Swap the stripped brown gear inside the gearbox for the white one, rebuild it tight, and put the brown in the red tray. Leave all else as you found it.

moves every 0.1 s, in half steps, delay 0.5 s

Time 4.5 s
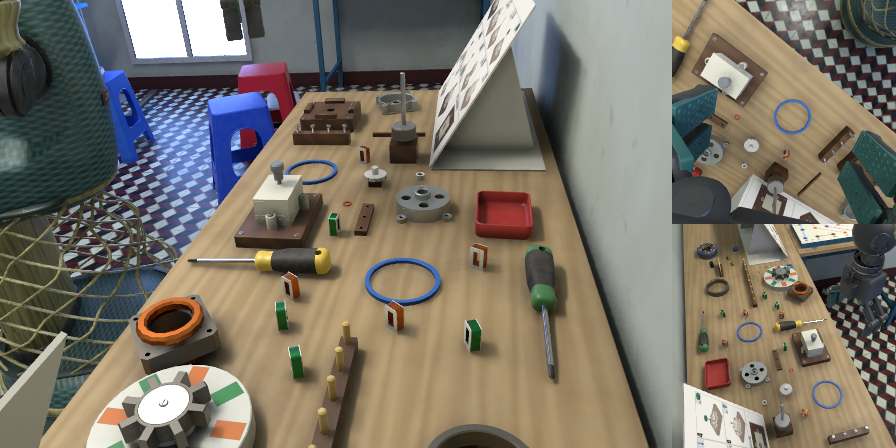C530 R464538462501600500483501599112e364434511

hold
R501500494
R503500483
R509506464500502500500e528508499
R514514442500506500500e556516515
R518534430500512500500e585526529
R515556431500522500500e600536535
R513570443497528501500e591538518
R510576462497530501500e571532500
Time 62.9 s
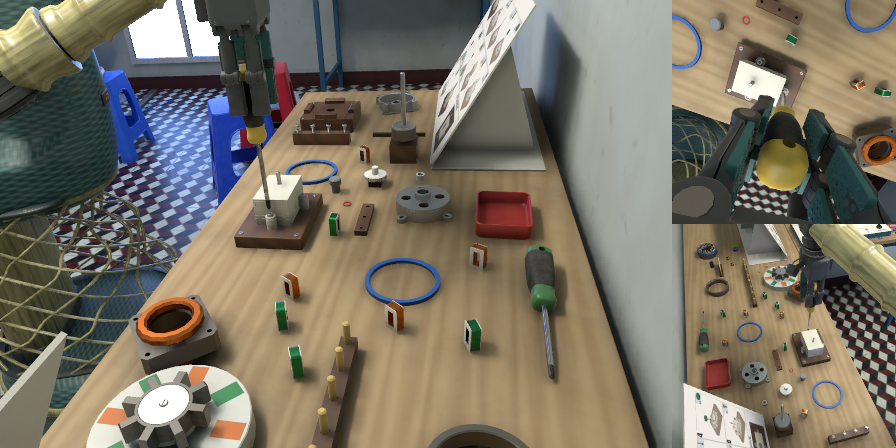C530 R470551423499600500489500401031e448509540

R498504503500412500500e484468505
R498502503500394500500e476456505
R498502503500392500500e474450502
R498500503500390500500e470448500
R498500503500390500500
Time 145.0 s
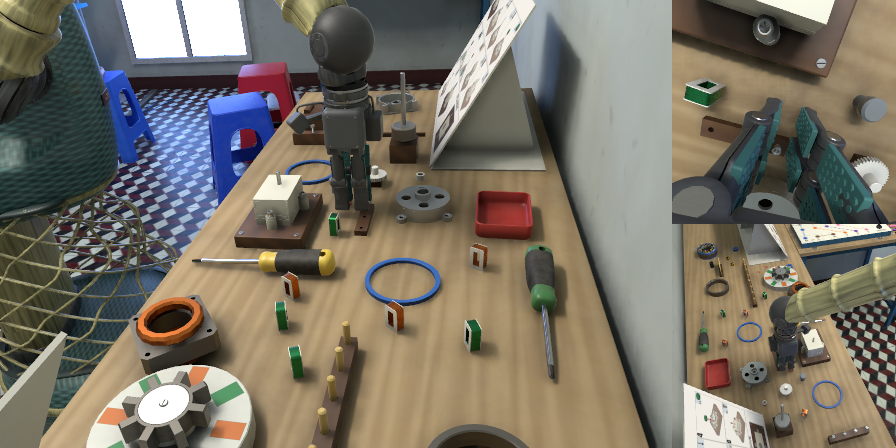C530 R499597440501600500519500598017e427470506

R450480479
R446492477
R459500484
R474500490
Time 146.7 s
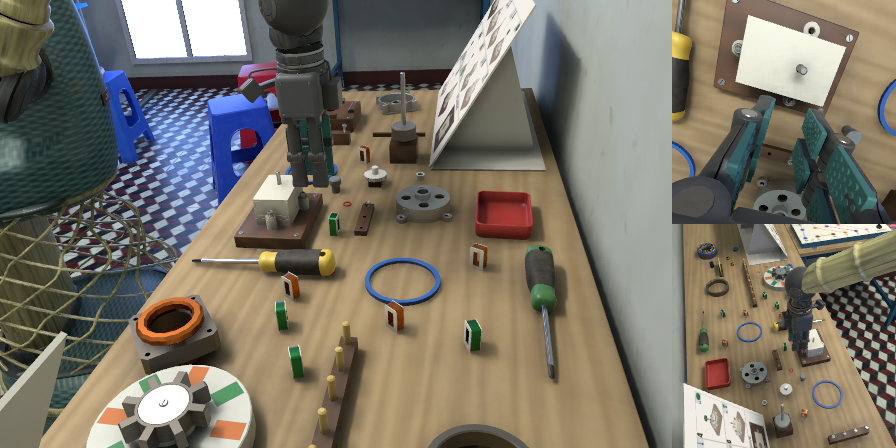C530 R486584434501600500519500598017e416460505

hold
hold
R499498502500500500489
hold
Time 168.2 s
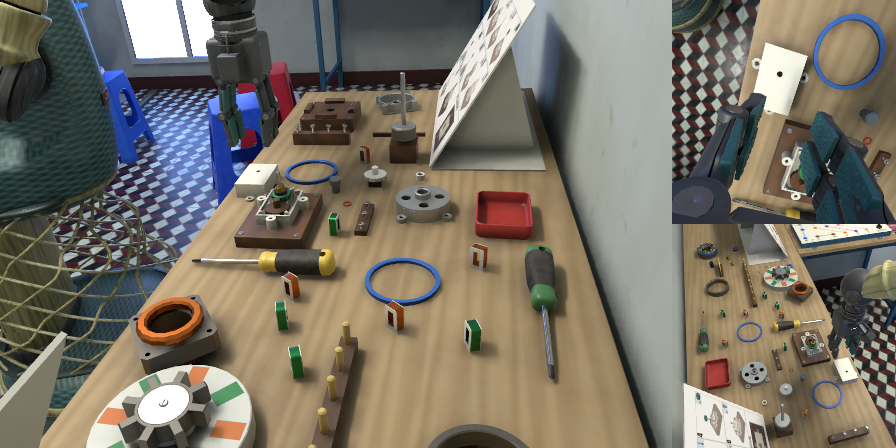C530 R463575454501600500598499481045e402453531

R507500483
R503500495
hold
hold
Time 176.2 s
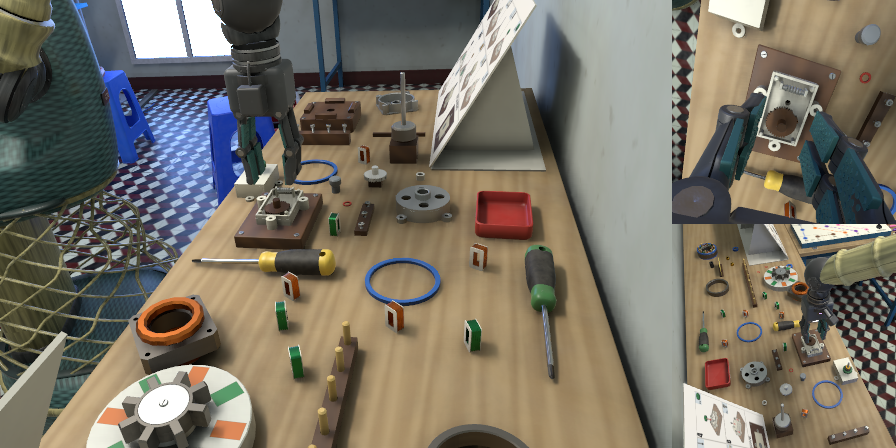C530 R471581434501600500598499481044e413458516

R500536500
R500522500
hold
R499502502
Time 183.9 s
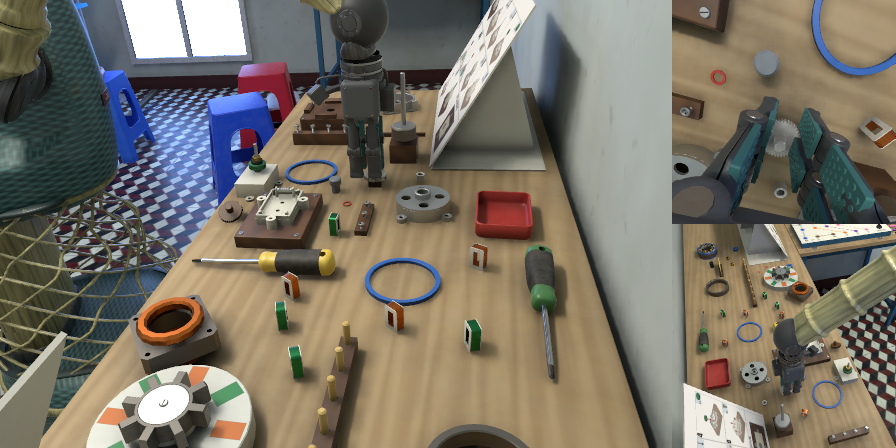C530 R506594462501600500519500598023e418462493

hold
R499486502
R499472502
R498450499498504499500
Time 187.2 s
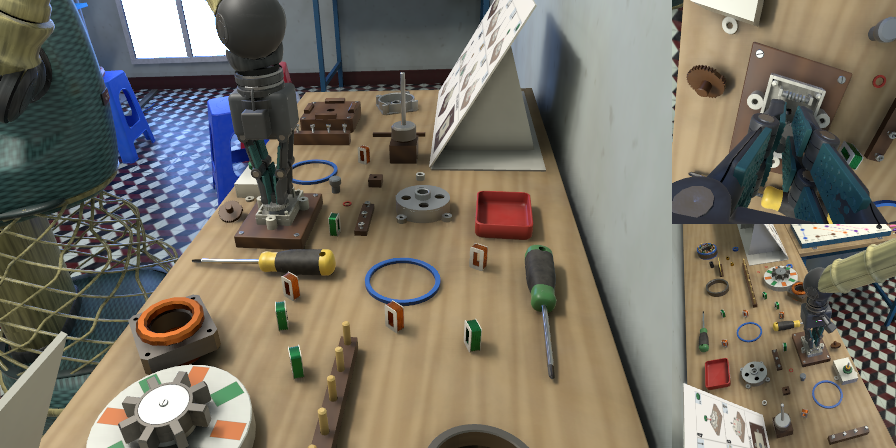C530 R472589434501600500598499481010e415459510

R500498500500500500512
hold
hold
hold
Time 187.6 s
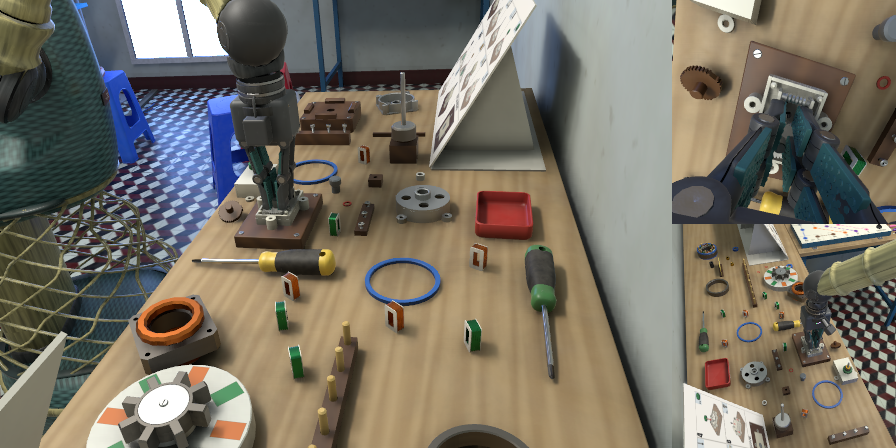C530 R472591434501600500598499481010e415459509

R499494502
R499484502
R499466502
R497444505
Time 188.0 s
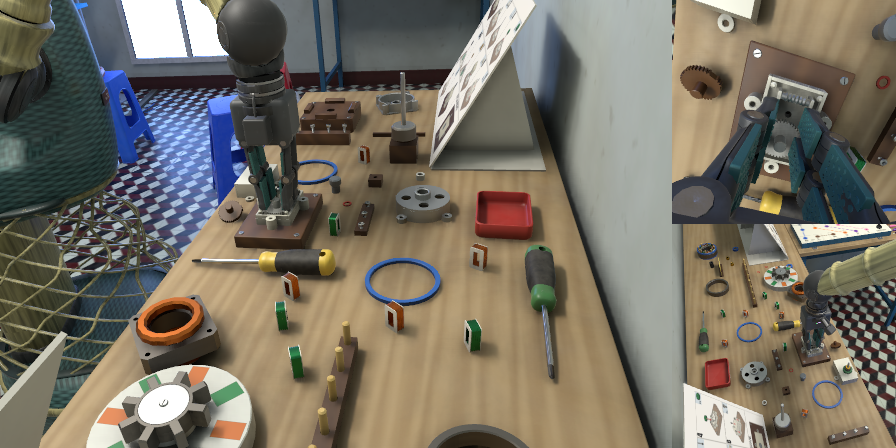C530 R472591434501600500598499481022e415459509

R493436517500500500522
R483444534
R476462555e464482560
R468482574
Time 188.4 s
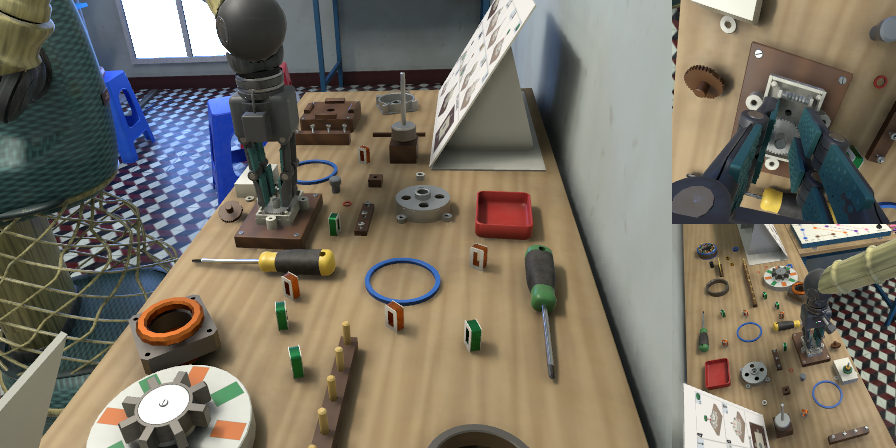C530 R472587434501600500598499481022e414458510

R464494585
R462498584
R467498576
R474500563
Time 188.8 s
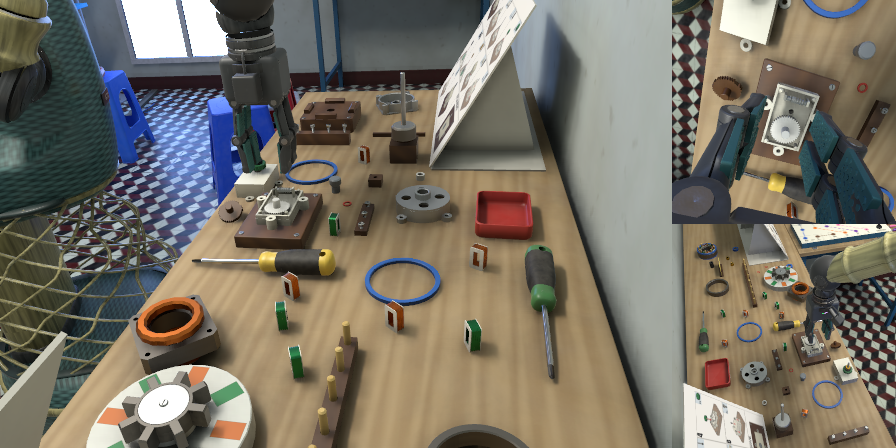C530 R468576441501600500598499481044e406453520

R480500544
R487500527
R494500515
hold
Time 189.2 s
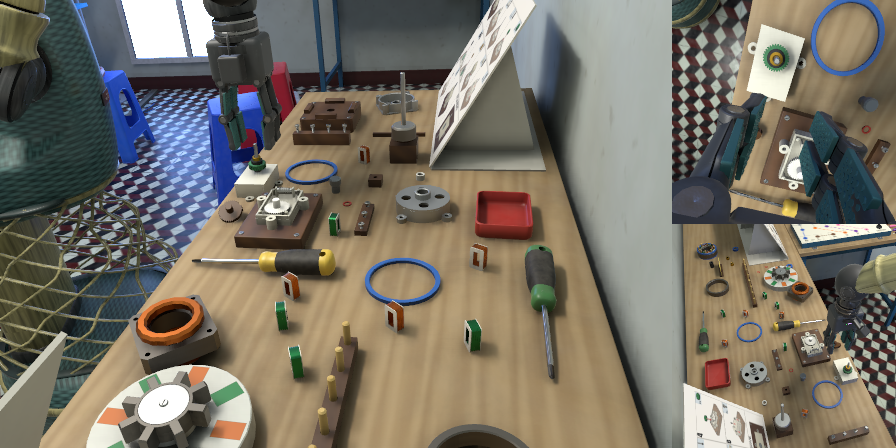C530 R461575458501600499598498481044e397450534

hold
hold
hold
R500510500500500500476
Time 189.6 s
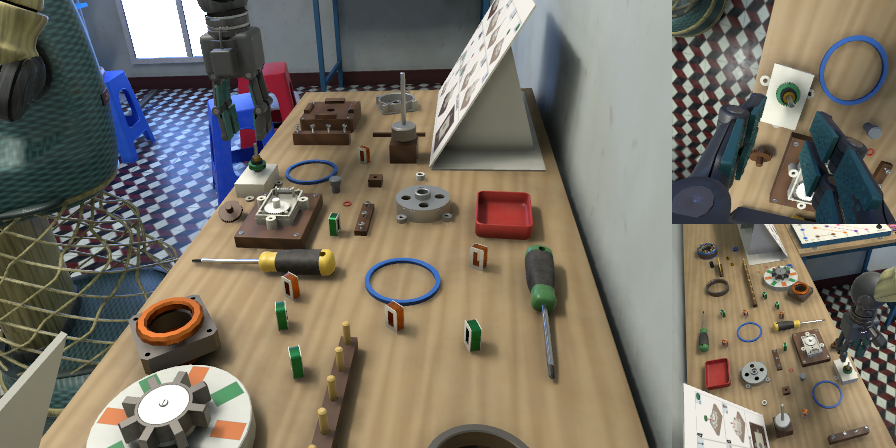C530 R457576465501600500598499481044e393450540

R500522500
R501538498
R501546498
R500538500
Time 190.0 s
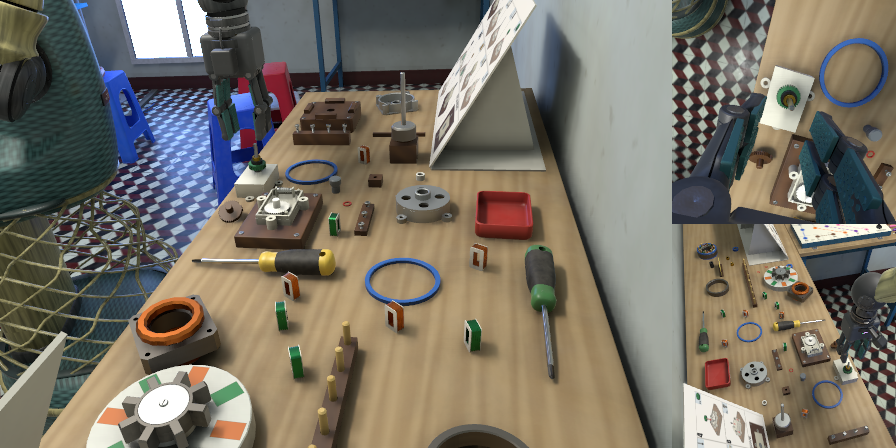C530 R458576465501600500598499481044e393450539

R500524500e515508497
hold
hold
hold
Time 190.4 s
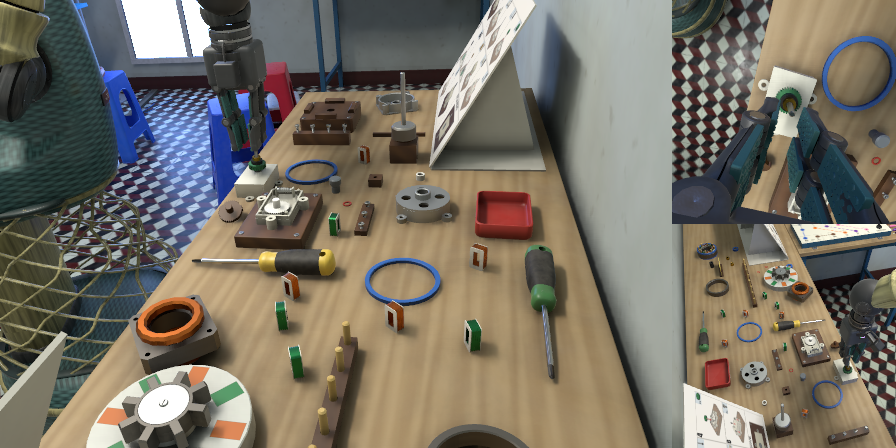C530 R458583465501600500598499481020e397451537

R500500500500500500480
hold
hold
hold
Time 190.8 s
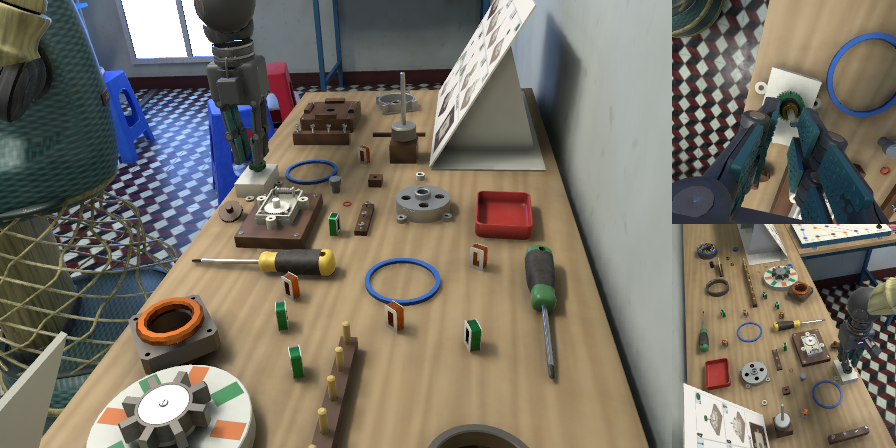C530 R458586465501600500598499481020e399452536

hold
hold
hold
R499488502
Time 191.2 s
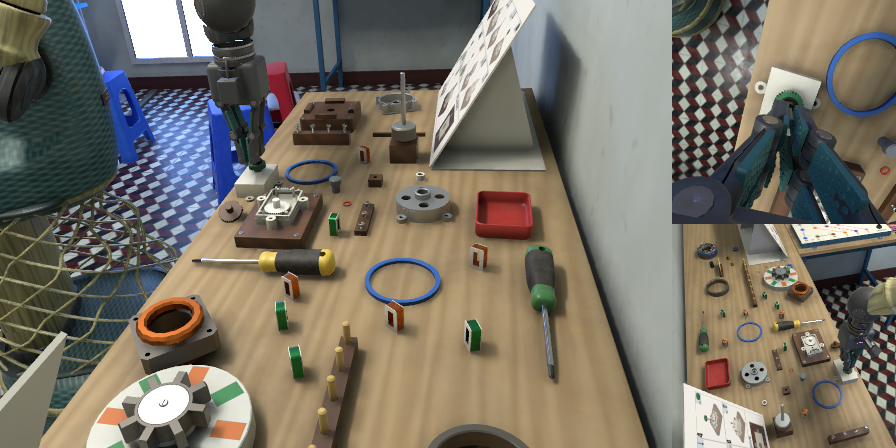C530 R458586465501600500598499481005e399452536

R500474500
R502456492
R507446483
R516454459
R527470435
R536488415
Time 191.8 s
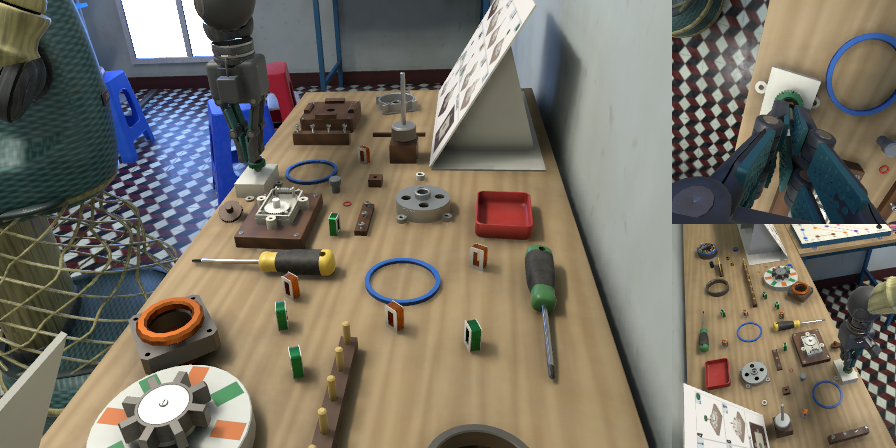C530 R458584465501600500598499481005e398452537

R538498407
R535500412
R530502425e537518445
R523512446
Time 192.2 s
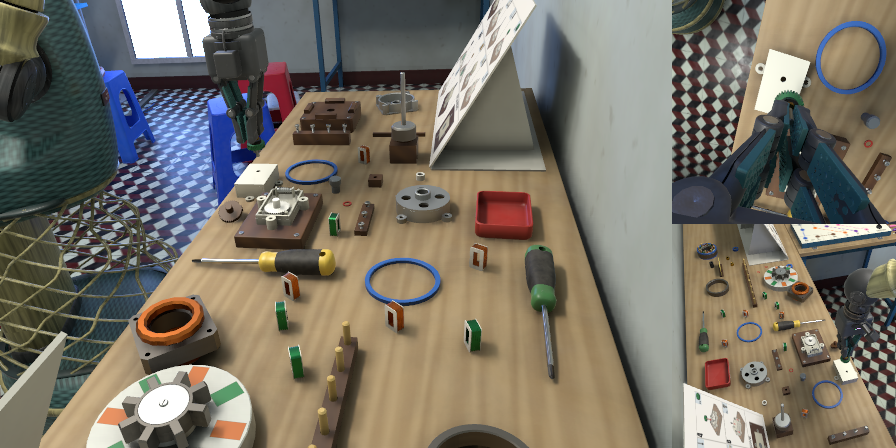C530 R461574456501600500598499481005e397450533

R514522467
R506524485
R502520497
R499512502
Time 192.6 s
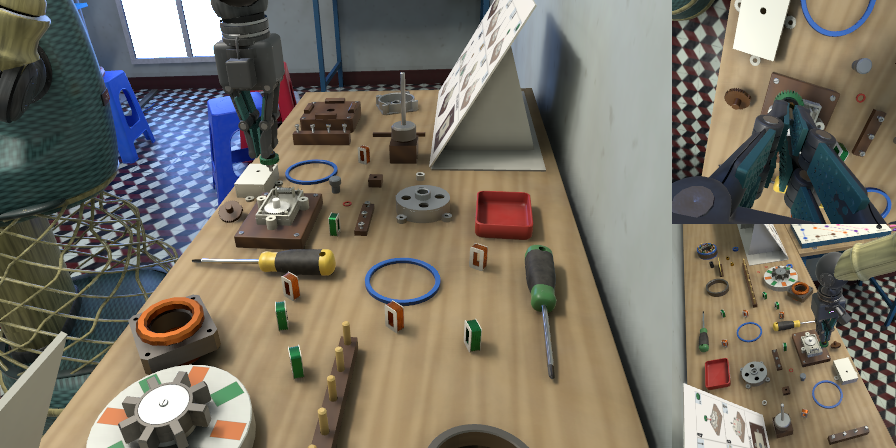C530 R469574438501600501598500481005e406453518

hold
hold
hold
R502500501497500501500
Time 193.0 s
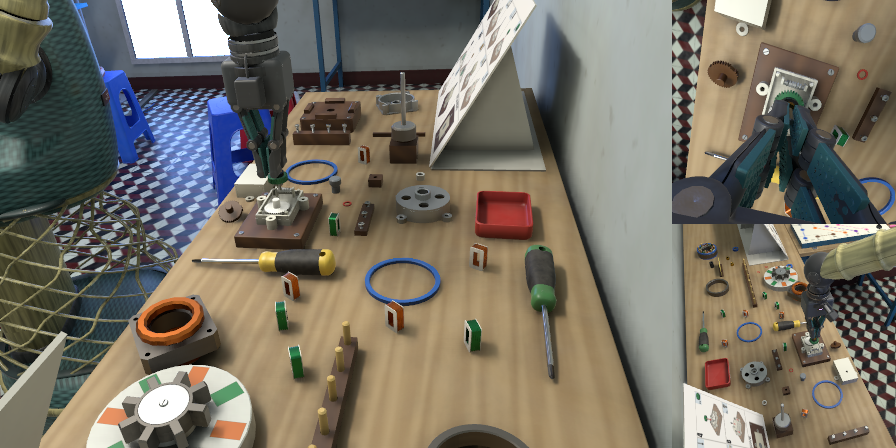C530 R471579433501600500598499481005e410456513

R502504501493500501500
R502504501492500502500
R500504500493500501500
R500508500496500500500
R500512500
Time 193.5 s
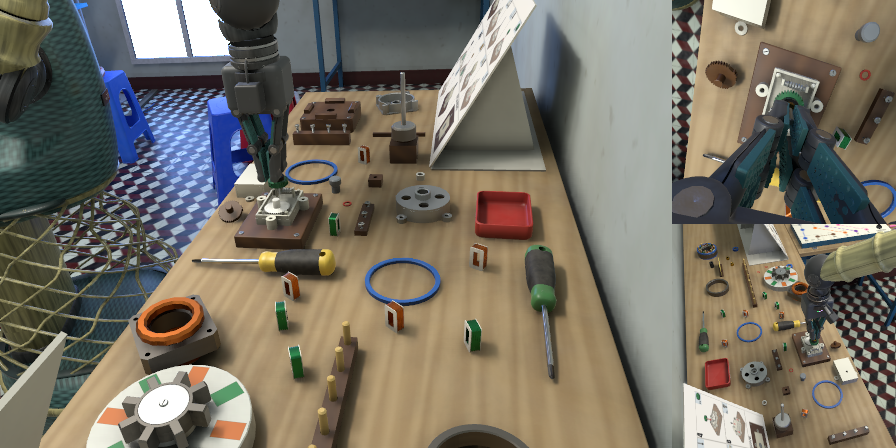C530 R471580433501600500598499481005e411456513

R500512500
R499512502
R499512502
R500510500
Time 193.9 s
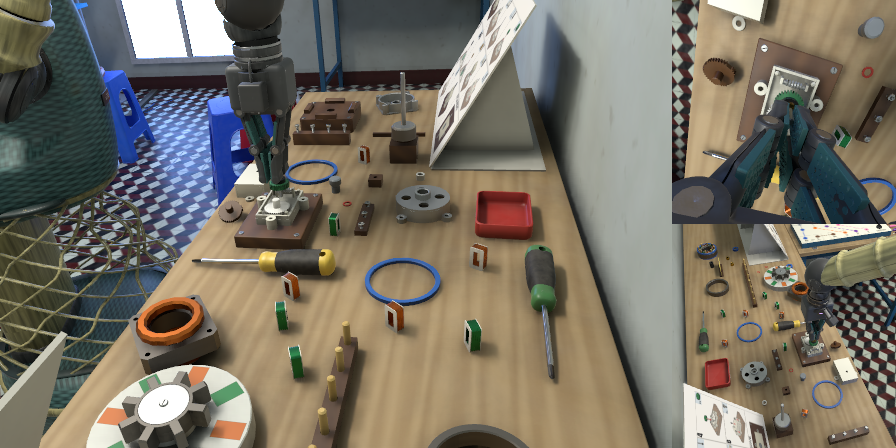C530 R471581433500600495598499481005e413458517

R500506500
hold
hold
hold
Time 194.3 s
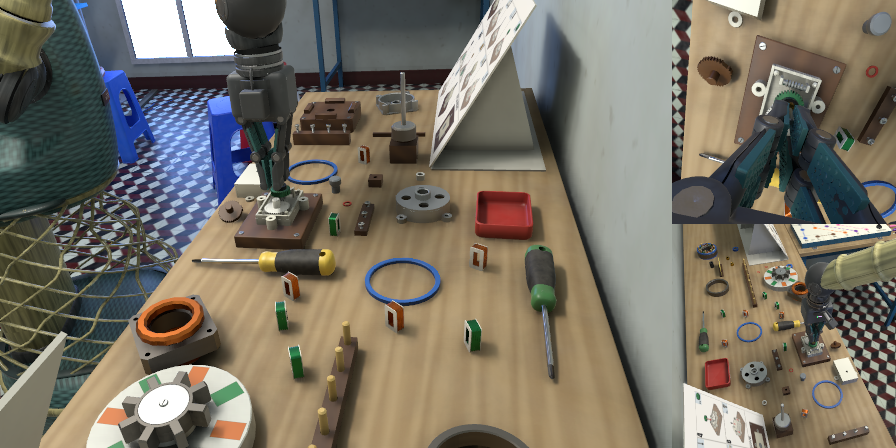C530 R472583433500600494598499481005e414458516

R498500499500500500514
hold
hold
hold
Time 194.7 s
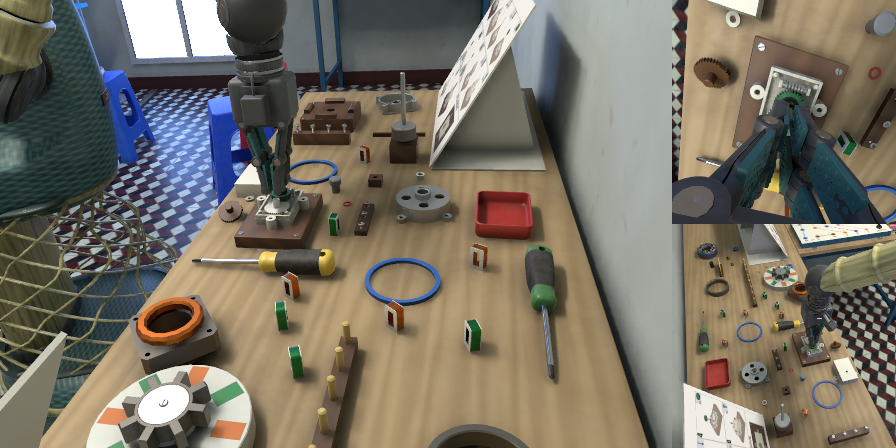C530 R472585433500600494598499481005e414459516

R501498503
R499488502
R500474500
R499456502
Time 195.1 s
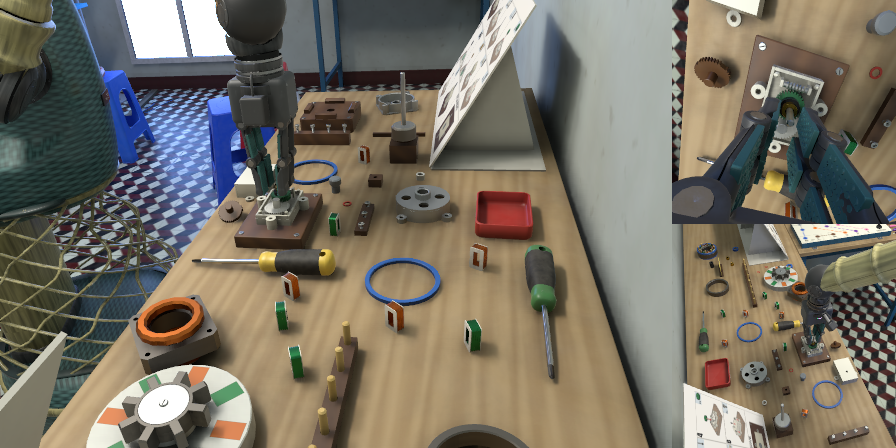C530 R471585433500600494598499481020e414459516

R498448508500500500540
R492458523500500500540
R485476540502500501540
R475492562504500500531
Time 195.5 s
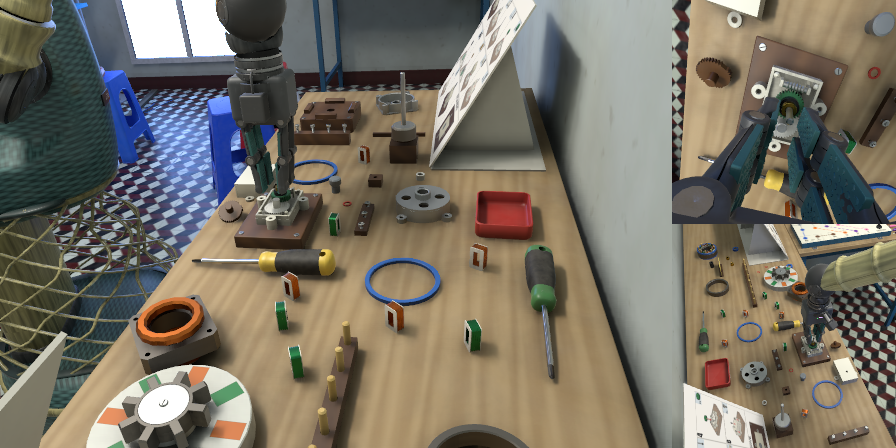C530 R471582433500600494598499481020e413458516

R466498582
R461500595504500500500e458486568
R463502596505500498500e457488565
R468520583e468492549
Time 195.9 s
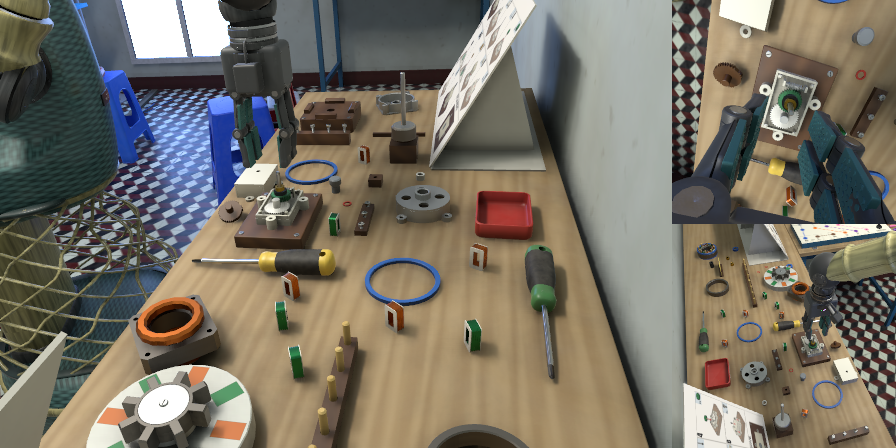C530 R470574438500600495598499481063e408455522

R473538565504500500500e484498528
R484550541
R492552523
R497540510
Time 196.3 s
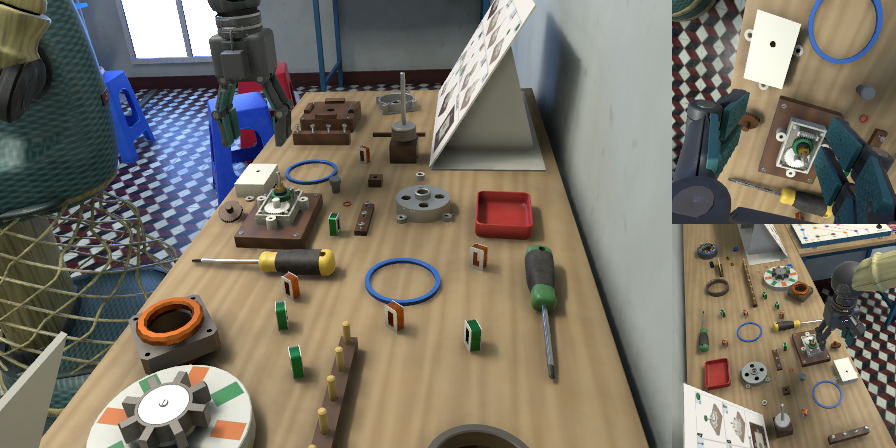C530 R462574456501600498598498481072e398451535

R498524503
R500510500
hold
hold
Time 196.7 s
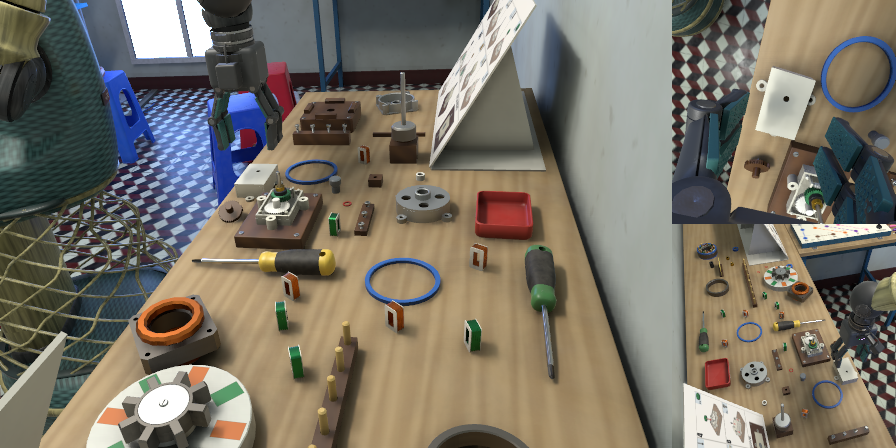C530 R458584466501600499598499481072e398452539

hold
R500510500500500500493
R500522500
R501536498
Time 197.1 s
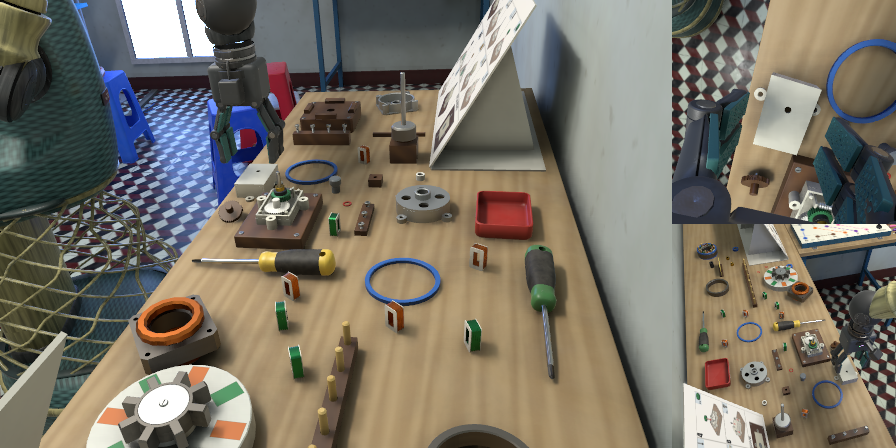C530 R458587467501600500598499481072e399453537

R500542500
R500536500
R500522500
R499510502
R499502502
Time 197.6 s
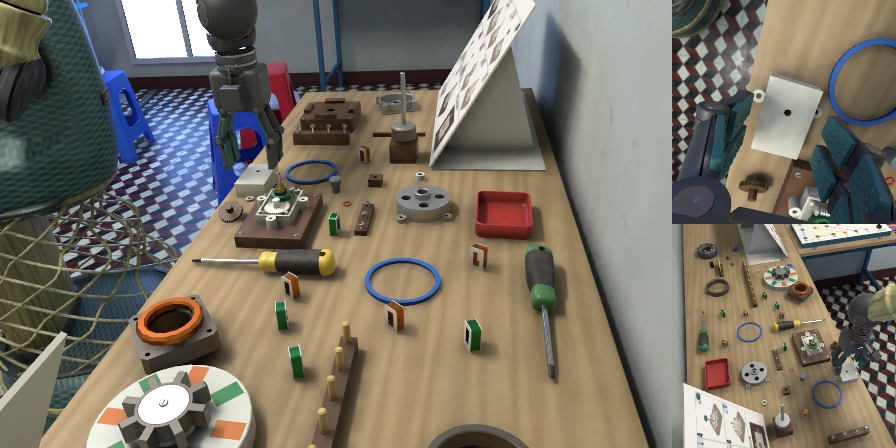C530 R458592466501600500598499481065e402454535

hold
R500498500500500500481
hold
hold
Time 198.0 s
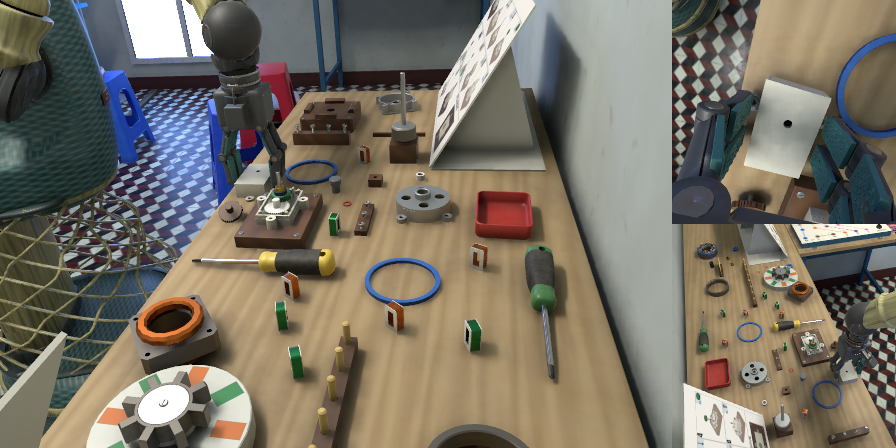C530 R458597466501600500598499482065e405455533

hold
hold
R500500500500500500494
hold
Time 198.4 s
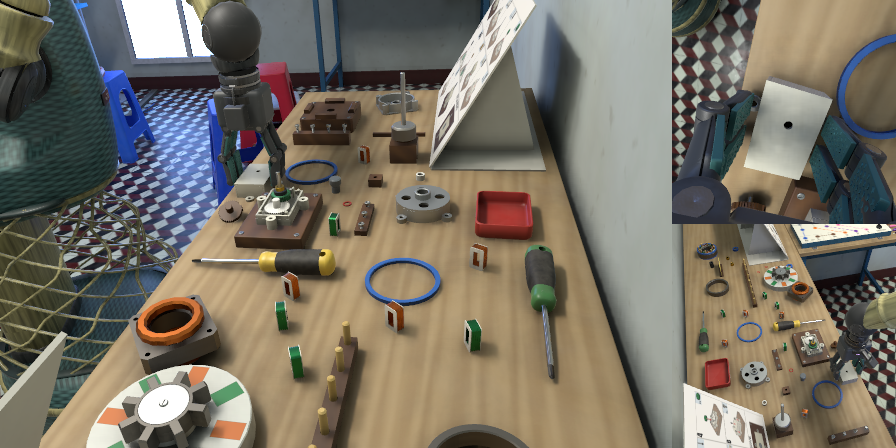C530 R458597466501600500598499482051e405455533

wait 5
R500490500
R500476500
R500450500
R501430498
R504416489e464484524
R510416474e471488511
R521430450e493492484
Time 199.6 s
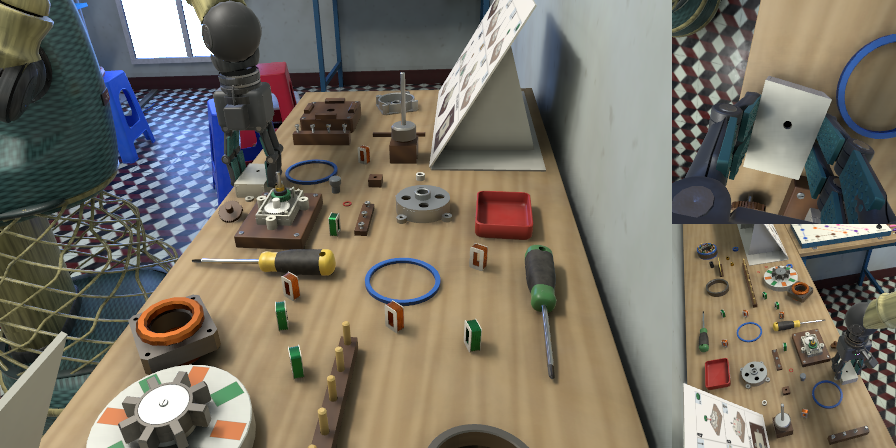C530 R458596466501600500598499481051e404454533

R527450430e513498459
R535474416e531504440
R537492413e541512431
R534498418e539514435
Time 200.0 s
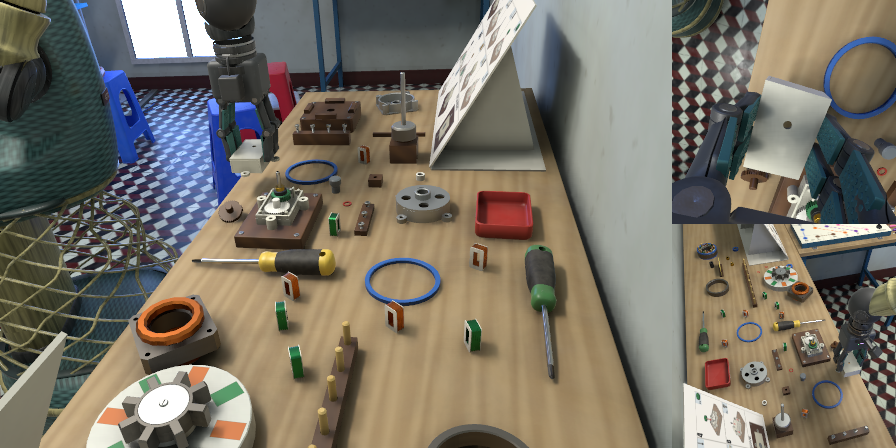C530 R459581464501600499598499481051e396451538

R528502429e533514445
R519510449e529512456
R514522467e525512468
R507536483e522514478
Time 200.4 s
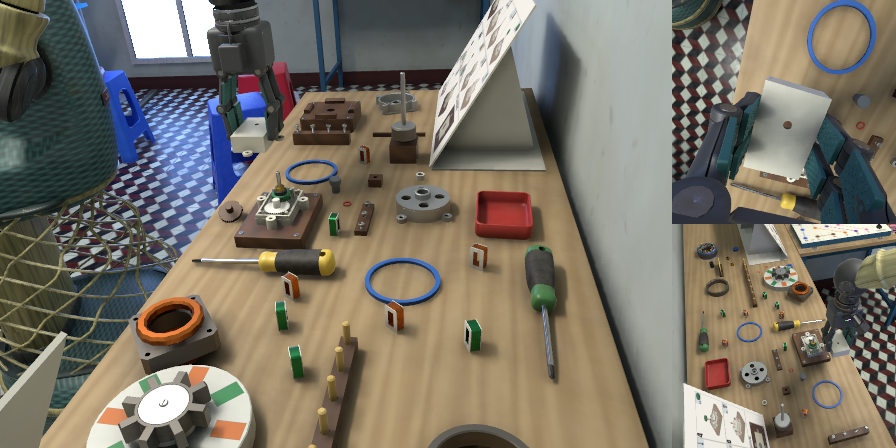C530 R465571449501600500598500481051e402451526

R502544497e519514486
R499536502e515510490
R499522502e508506493
R499510502e505504496
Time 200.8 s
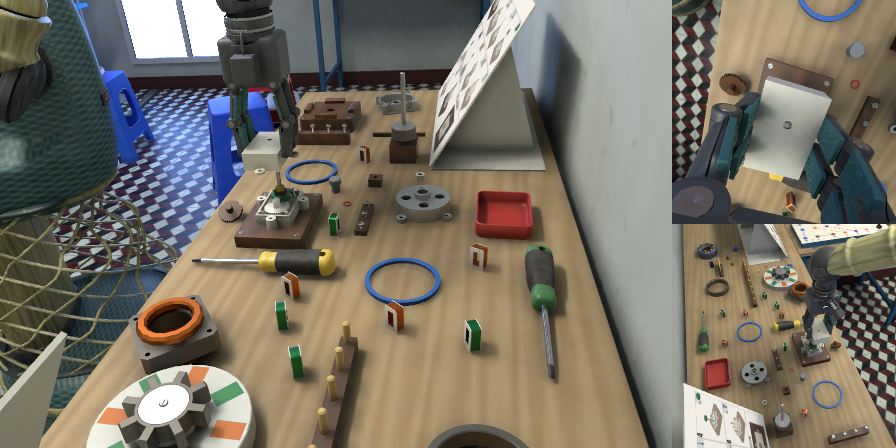C530 R471573436501600500598499481051e408454516

hold
hold
hold
hold
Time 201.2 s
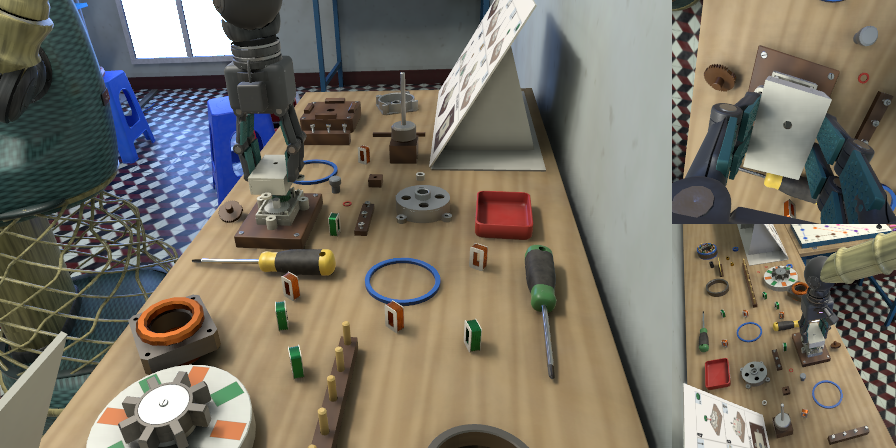C530 R472581434501600500598499482051e412457513

R502506501
R503512499
R501516498
R500516500
R499516502
R499514502
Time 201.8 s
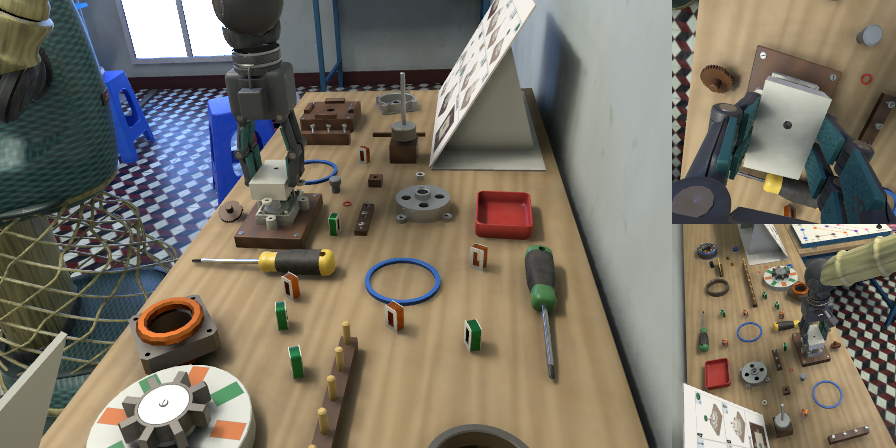C530 R472582434501600500598499481051e412457513

R500514500
R500512500
hold
hold
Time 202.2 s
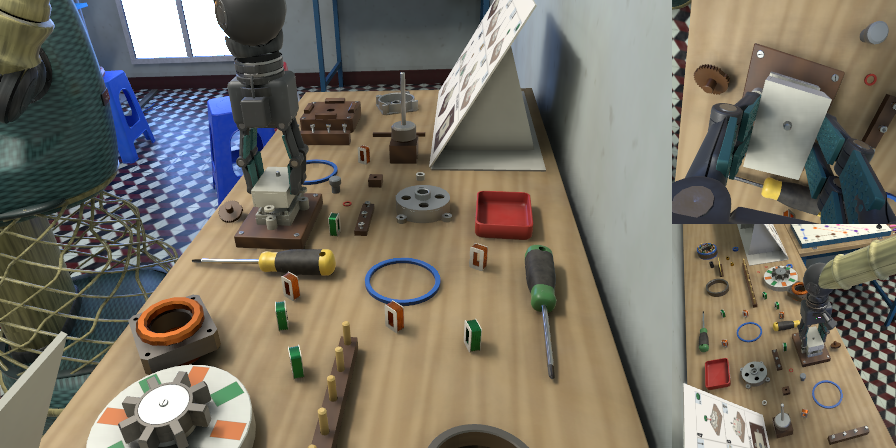C530 R472586434501600500598499481051e414458512

R500502500500500500513
hold
hold
R499500502
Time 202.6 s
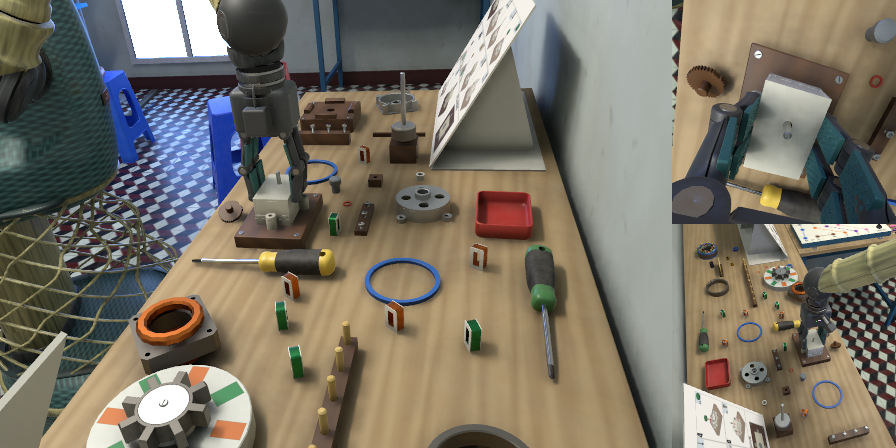C530 R472588434501600500598499481051e415459511

R499498502
R499486502
R500472500
R500456500500498500500
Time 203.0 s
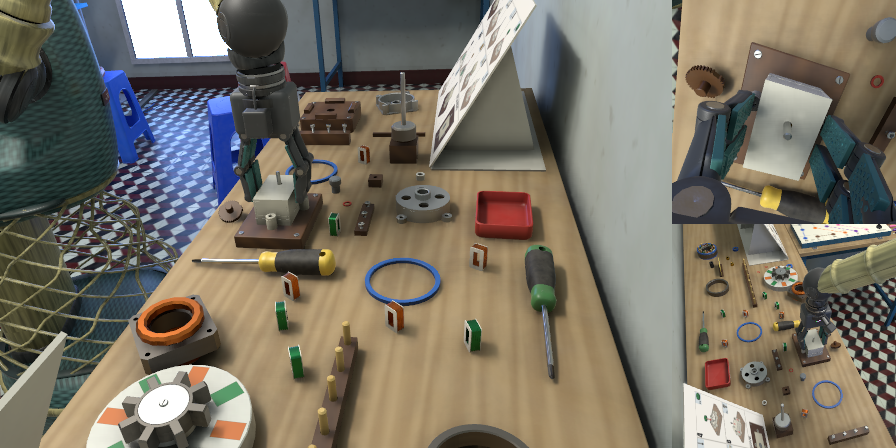C530 R472589434501600500598499481065e415459511

R504448500500494500466
R515456494500480500500
R527474492500464500500
R543492485500446500500
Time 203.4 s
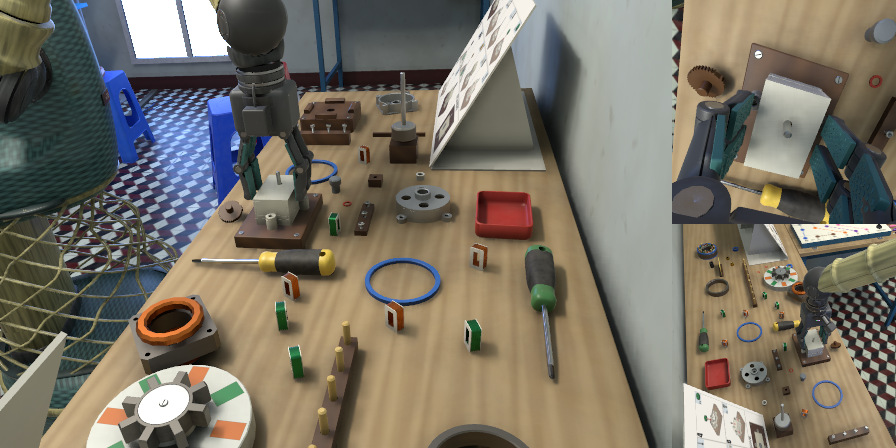C530 R472586434501600500598499481065e413458512

R554498482500430500500
R560500478500422500500e504506427
R562500479500418500500e506510423
R564500480500414500500e503514420
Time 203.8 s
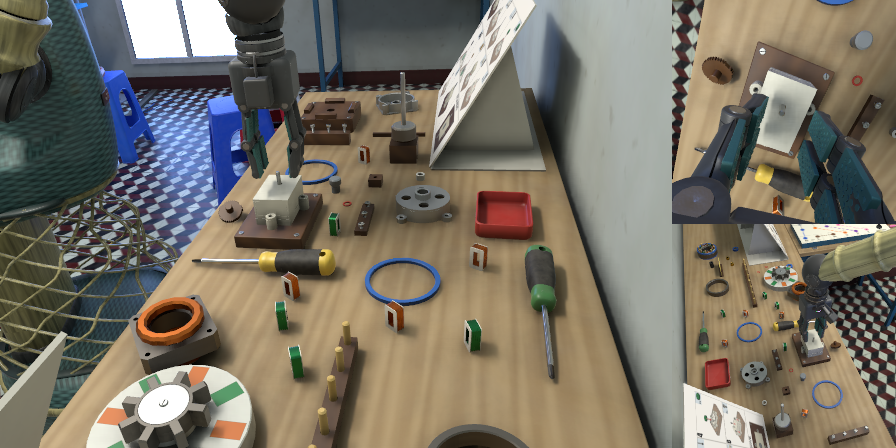C530 R475577433501600500600499496030e410455510

R564500479501414498500e503518420
R562500479501420498500e506520423
R558504482501426498500
R546518487499438497500
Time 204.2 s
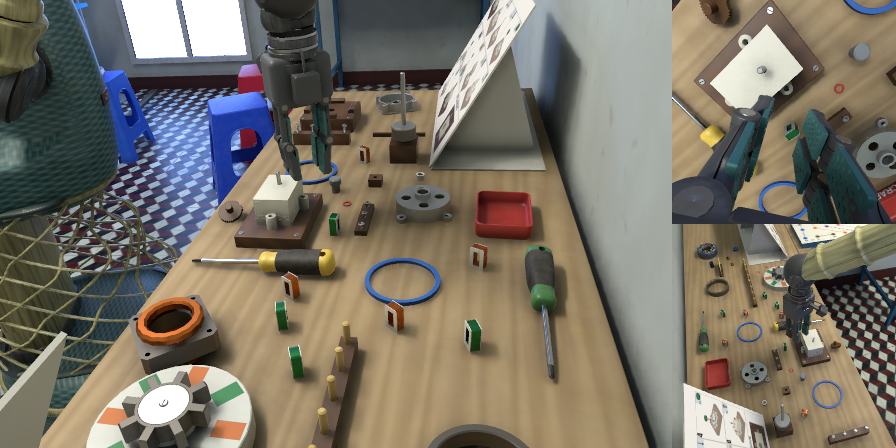C530 R488577429500600500587500550031e410456495

R534534489499454497500
R522546494500472500500
R511550497500486500500
R502542501
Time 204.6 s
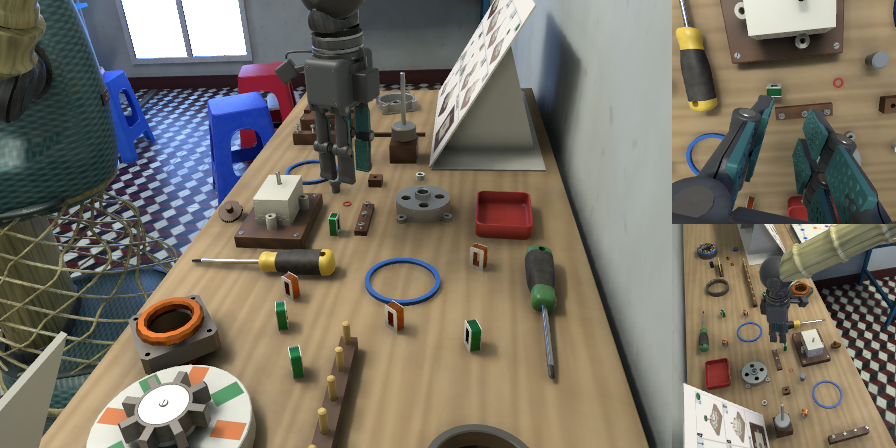C530 R501577425500600500542500591031e412461478

R499524502
R499510502
hold
hold
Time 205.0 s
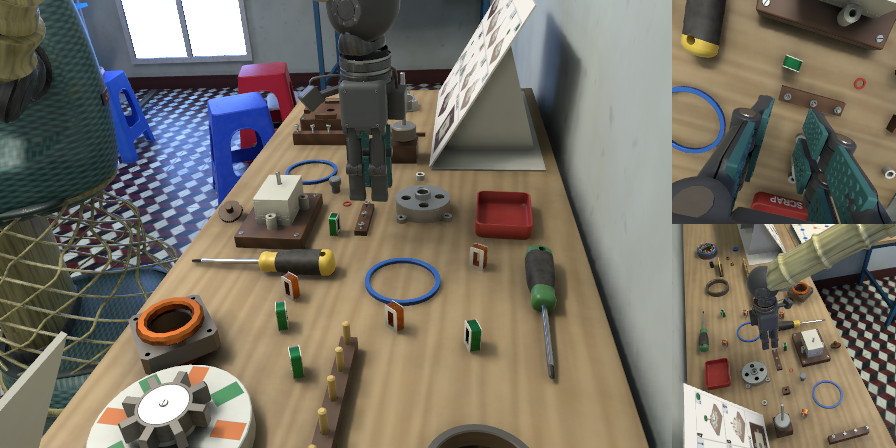C530 R507586423500600500519500598031e416467470

hold
hold
hold
R499498502
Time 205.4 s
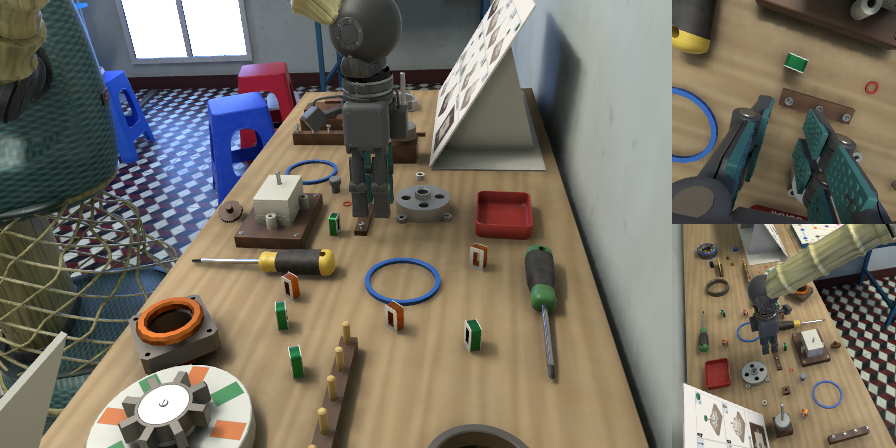C530 R507590423501600500519500598031e417468470

R499496502
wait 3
R500508500500498500487
R500516500
R500526500
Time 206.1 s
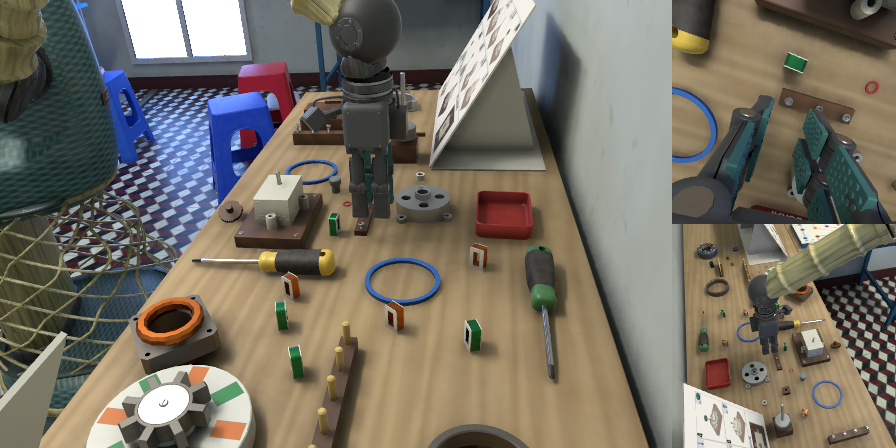C530 R507590423501600500519500598031e417468470

R500532500
R500526500
R500514500
R500504500
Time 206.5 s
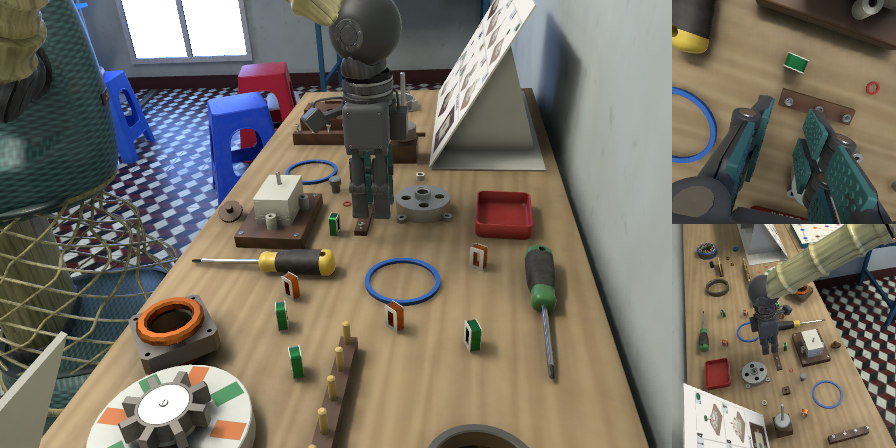C530 R507591423501600500518500598018e418469469

R499500502
R499500502498502499489
hold
R499498502500500500500
